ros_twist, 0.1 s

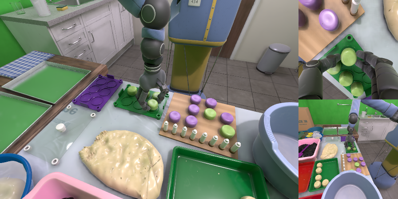R 703 -154 52, 1 0 -100, 67 -74 0, 42, tips 0 -33 177, 15 32 178, -15 31 178. Camera 1119 -44 520, -66 -20 -72, -27 96 -2

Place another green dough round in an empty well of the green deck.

twist: {linear: {x: 0.003, y: 0.003, z: -0.031}, angular: {x: 0.00, y: 0.00, z: 0.00}}
gripper: {position: 0.026}
thumb: {thumb_x: 0.000, thumb_y: 0.000, thumb_z: 0.000}
index: {index_x: 0.000, index_y: 0.000, index_z: 0.000}
middle: {middle_x: 0.000, middle_y: 0.000, middle_z: 0.000}
